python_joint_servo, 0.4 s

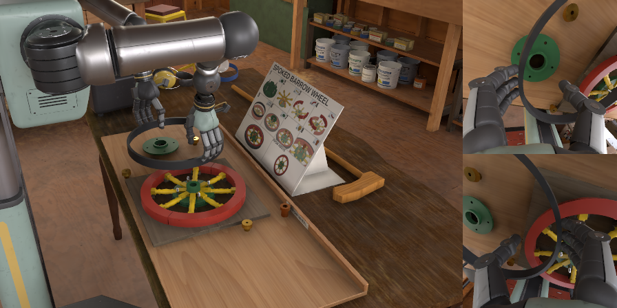R joints 94 7 -116 98 -54 3 -110, 444 64 873, -5 19 -98, 34 -92 -19, 67, tips 0 -42 145, 23 41 147, 0 43 147, -23 42 147. L joints 92 76 -118 131 -57 -12 -110, 360 287 871, 7 -21 -98, 35 -91 22, 67, tips 0 42 145, 23 -41 147, 0 -42 147, -23 -41 147. Torso joints 773. Base. Camera 20 -1168 1587, 34 80 -49, 92 -40 0
right.servo_j([1.640, 0.123, -2.016, 1.708, -0.938, 0.057, -1.918])
right.gripper.move(0.067)
right.move_thumb(0.000, -0.042, 0.145)
right.move_index(0.023, 0.041, 0.147)
right.move_middle(0.000, 0.043, 0.147)
right.move_ring(-0.023, 0.042, 0.147)
left.servo_j([1.606, 1.322, -2.063, 2.283, -0.992, -0.211, -1.921])
left.gripper.move(0.067)
left.move_thumb(0.000, 0.042, 0.145)
left.move_index(0.023, -0.041, 0.147)
left.move_middle(0.000, -0.042, 0.147)
left.move_ring(-0.023, -0.041, 0.147)
torso.move(0.773)
base.move(0.000, 0.000, 0.000)

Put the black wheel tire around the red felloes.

right.servo_j([1.686, 0.369, -2.079, 1.930, -0.889, 0.014, -1.988])
right.gripper.move(0.052)
right.move_thumb(0.000, -0.043, 0.145)
right.move_index(0.023, 0.029, 0.145)
right.move_middle(0.000, 0.020, 0.143)
right.move_ring(-0.023, 0.025, 0.145)
left.servo_j([1.545, 1.015, -2.012, 2.365, -0.984, -0.345, -1.567])
left.gripper.move(0.052)
left.move_index(0.023, -0.028, 0.146)
left.move_middle(0.000, -0.021, 0.144)
left.move_ring(-0.023, -0.027, 0.146)
